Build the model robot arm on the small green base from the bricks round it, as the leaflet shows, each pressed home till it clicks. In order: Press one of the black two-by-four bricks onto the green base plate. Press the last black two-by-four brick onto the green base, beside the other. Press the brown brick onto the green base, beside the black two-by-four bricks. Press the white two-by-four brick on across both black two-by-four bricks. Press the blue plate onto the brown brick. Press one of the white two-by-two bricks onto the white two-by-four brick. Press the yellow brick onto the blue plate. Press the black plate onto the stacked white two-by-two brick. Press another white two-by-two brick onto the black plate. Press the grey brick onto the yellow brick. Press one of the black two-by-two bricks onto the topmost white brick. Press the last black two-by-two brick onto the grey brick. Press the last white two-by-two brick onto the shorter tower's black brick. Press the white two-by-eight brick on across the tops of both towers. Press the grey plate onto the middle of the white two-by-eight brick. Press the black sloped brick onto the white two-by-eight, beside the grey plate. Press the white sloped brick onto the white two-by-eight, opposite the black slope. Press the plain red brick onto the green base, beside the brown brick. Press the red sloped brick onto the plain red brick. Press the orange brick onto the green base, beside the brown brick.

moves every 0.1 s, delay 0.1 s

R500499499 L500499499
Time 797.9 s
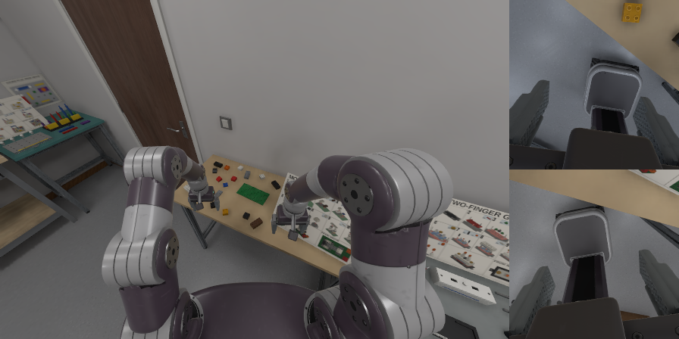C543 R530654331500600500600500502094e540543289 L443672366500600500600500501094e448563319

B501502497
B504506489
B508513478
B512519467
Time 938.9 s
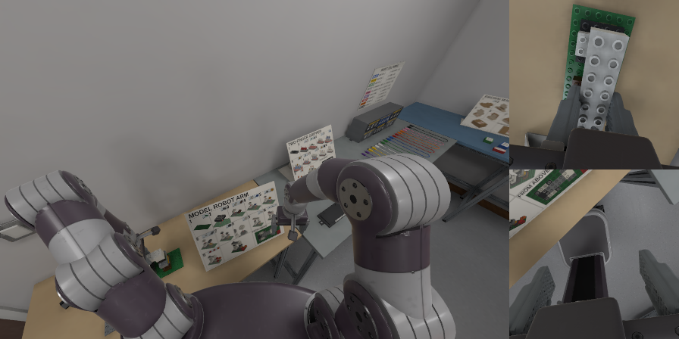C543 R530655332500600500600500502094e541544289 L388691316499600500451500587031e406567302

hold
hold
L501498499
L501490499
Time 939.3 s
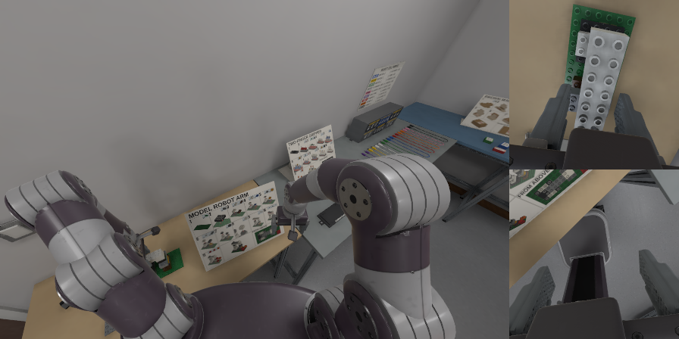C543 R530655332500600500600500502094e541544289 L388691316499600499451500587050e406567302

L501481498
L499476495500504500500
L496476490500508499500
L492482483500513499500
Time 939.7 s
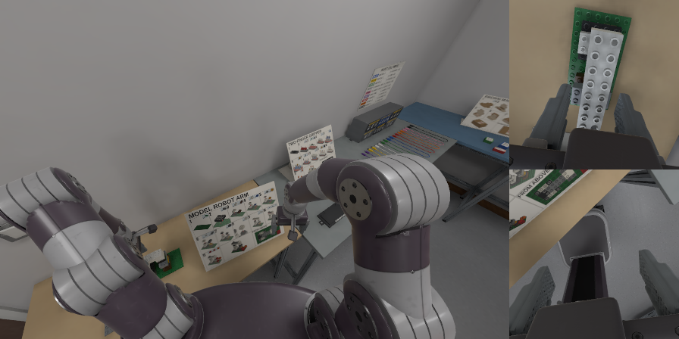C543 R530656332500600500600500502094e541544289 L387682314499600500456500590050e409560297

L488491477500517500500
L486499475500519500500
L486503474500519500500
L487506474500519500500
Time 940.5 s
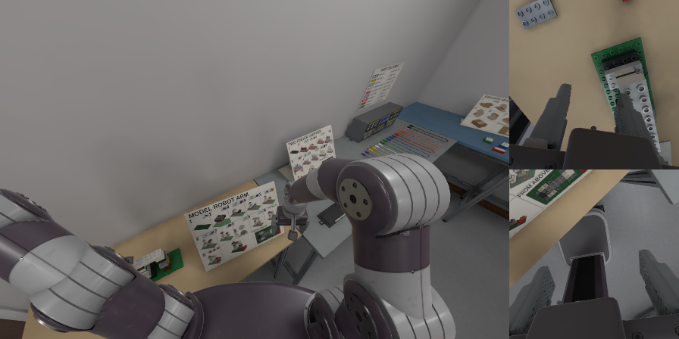C543 R530655332500600500600500502094e541544289 L376685294500600501509499600050e400562284

L488514477499519500500
L488514478499519500500
L489515478500519501500
L489516478500519501500
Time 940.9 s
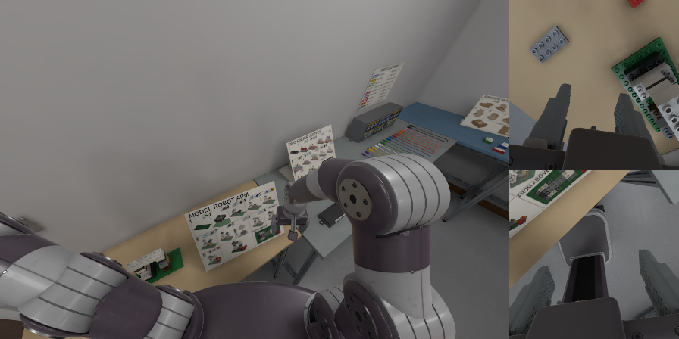C543 R530655332500600500600500502094e541544289 L370691285500600501536499593050e394568279

L490518479500519501500
L489519480500520501500
L490519481499520501500
L491521482499519501500
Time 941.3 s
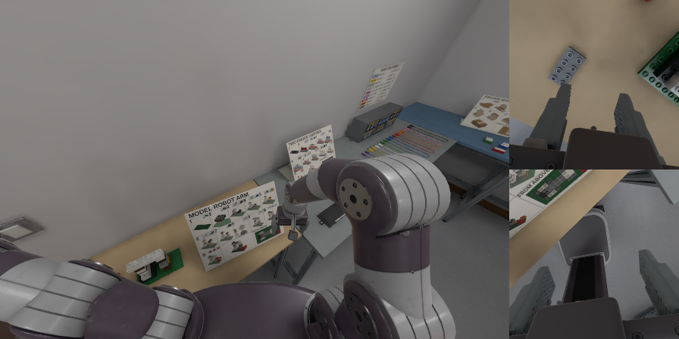C543 R530655332500600500600500502094e541544289 L366700277500600501561499579050e388575273

L492522484500519501500
L493523486500519500500
L494524488500519500500
L496523492500516501500
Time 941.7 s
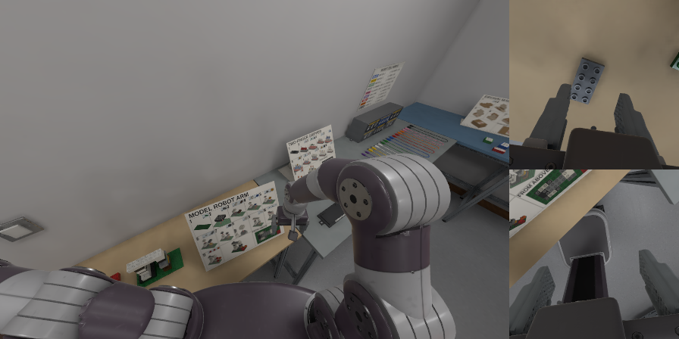C543 R530655332500600500600500502094e541544289 L363710271501600501581499559050e382585269

L498519495499511501500
L500511498499506501500
hold
hold
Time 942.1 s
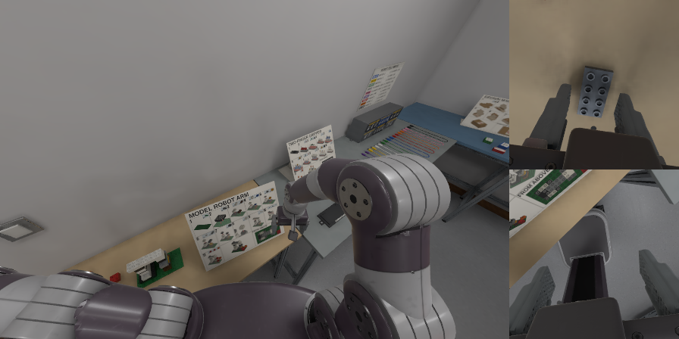C543 R530655332500600500600500502094e541544289 L362715269500600500587500550050e380590268

hold
hold
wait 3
L501503500
L501507500500501500500
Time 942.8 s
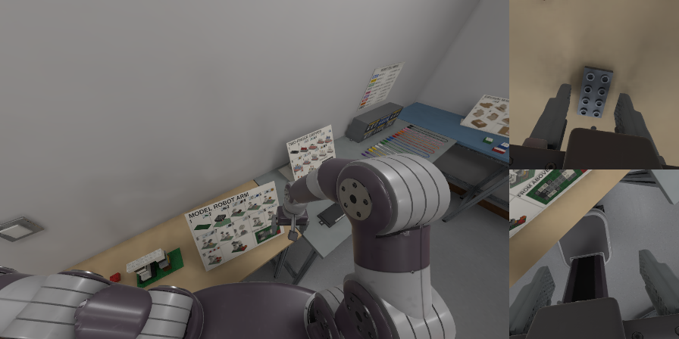C543 R530655332500600500600500502094e541544289 L362715269500600500587500550050e380590268

L501509500
L501508499
L501506499
hold
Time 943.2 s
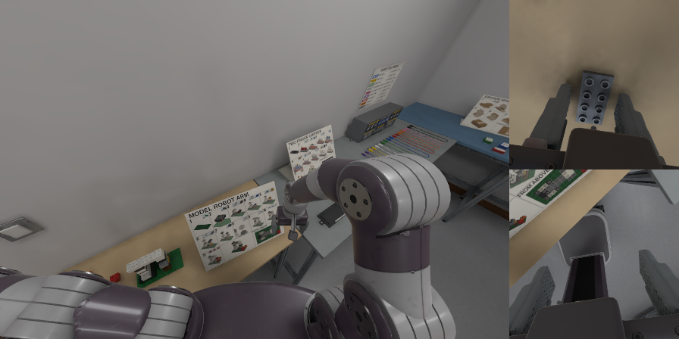C543 R530655332500600500600500502094e541544289 L362719269500600500587500549050e379594268

hold
L501499500501500500473
hold
hold
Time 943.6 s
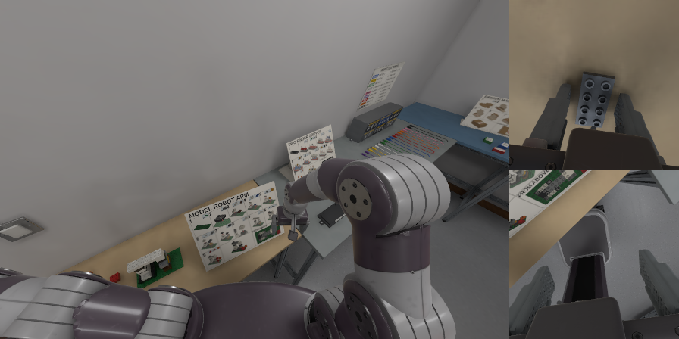C543 R530655332500600500600500502094e541544289 L362720269500600501587499549033e379594268

hold
hold
hold
L501489500
L501479501500499500500
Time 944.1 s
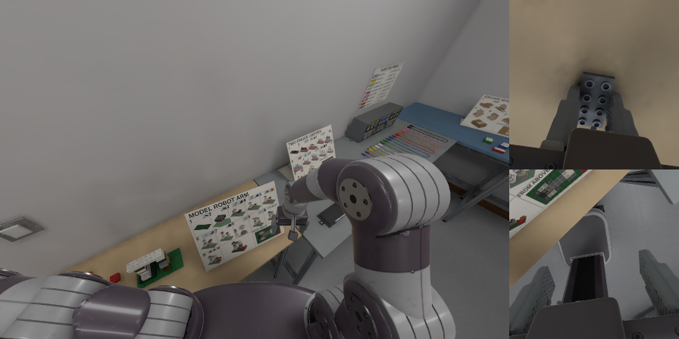C543 R530655332500600500600500502094e541544289 L362719269500600501587499549031e380593268

L502473502500496500500
L504472504500492500500
L505473507500487500500
L506473510500483499500
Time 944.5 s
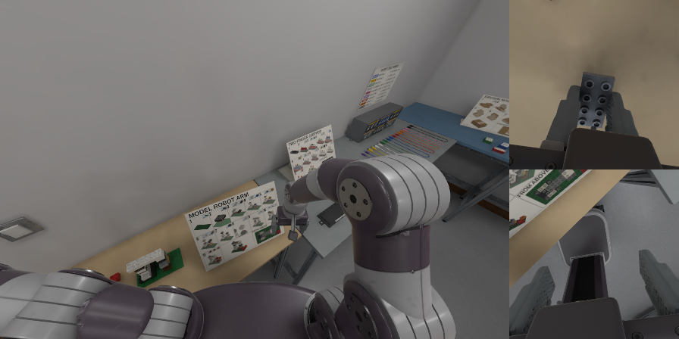C543 R530655332500600500600500502094e541544289 L363707271499600501581500559031e384582269

L508475512500481499500
L509476514500480499500
L509478516500480500500
L510479517500481500500
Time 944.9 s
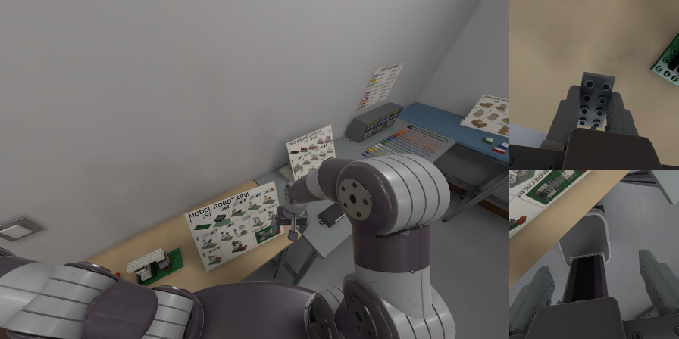C543 R530655332500600500600500502094e541544289 L366697277499600500561500579031e389573274

L512481518500481499500
L512482520500481499500
L512484521501481500500
L513485521501481500500
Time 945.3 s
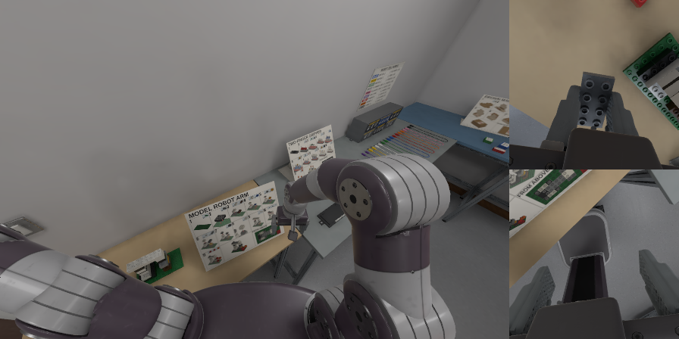C543 R530655332500600500600500502094e541544289 L370690285499600500537500593031e395566279

L513486521501481499500
L514487522500481499500
L514488523500480500500
L514490524500480500500
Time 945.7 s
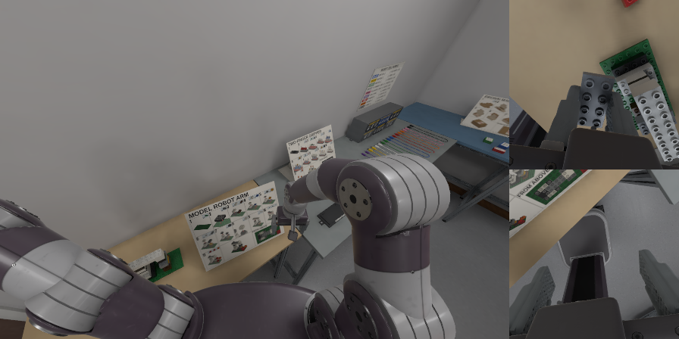C543 R530655332500600500600500502094e541544289 L376684295499600499509501600031e401562285

L513491524501481500500
L514492524501481500500
L515493524501481500500
L515495524501481499500
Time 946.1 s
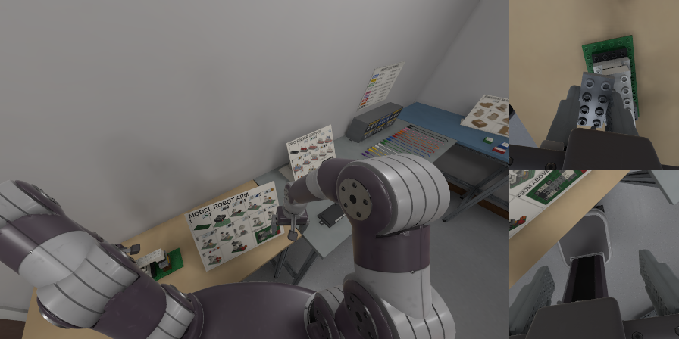C543 R530655332500600500600500502094e541544289 L381681305499600499481500598031e407560291

L514498524501480499500
L513501523501481500500
L509505515500485500500
L505509507500489500500
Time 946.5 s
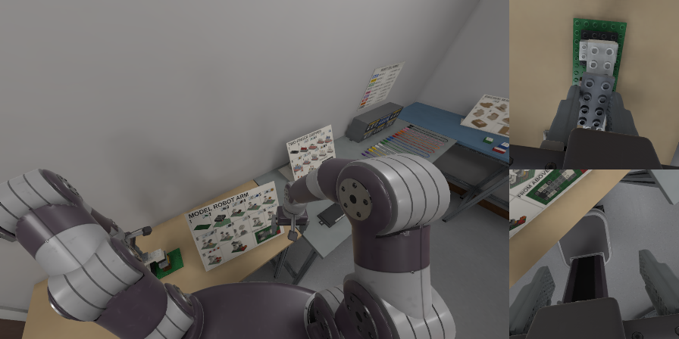C543 R530656332500600500600500502094e541544289 L385682314499600499456500590031e409561297

L502509502501494500500
L501505500
L501501499
L501500499
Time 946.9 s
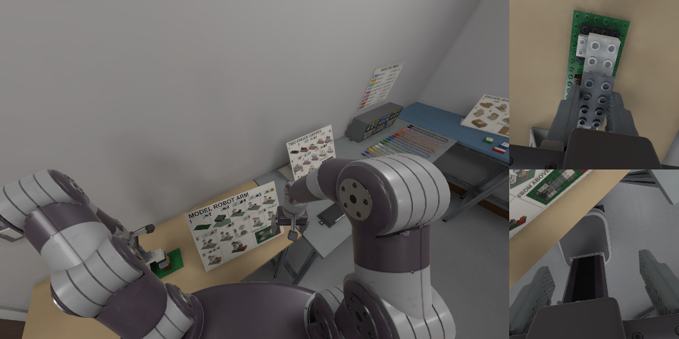C543 R530655332500600500600500502094e541544289 L386685315500600500451500587031e408563298

hold
hold
L501501499
L501504499499500500500
L501505499
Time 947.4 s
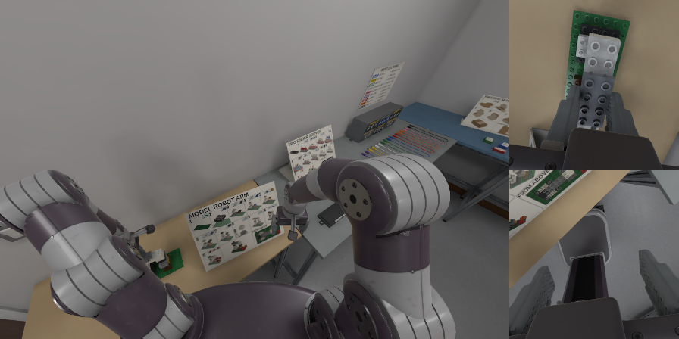C543 R530655332500600500600500502094e541544289 L386686315500600500451500587031e408564299

L502504500
L500501500
L499500499
L500500497
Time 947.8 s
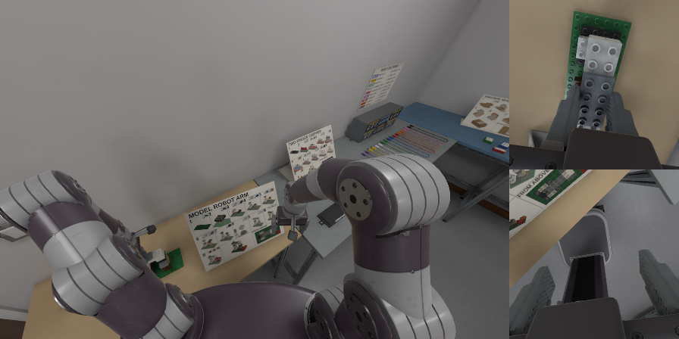C543 R530656332500600500600500502094e541544289 L386687315500600499451501587031e407564299

hold
L502499498
L503500500
L502506500
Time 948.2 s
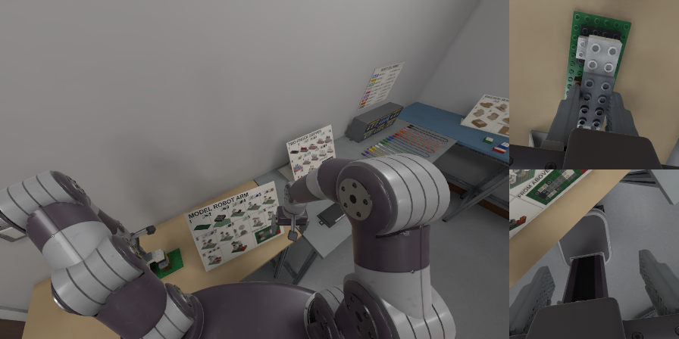C543 R530655332500600500600500502094e541544289 L386687315499600499451500587031e407564299

L501512500
L501513499
L501509499
L501505499
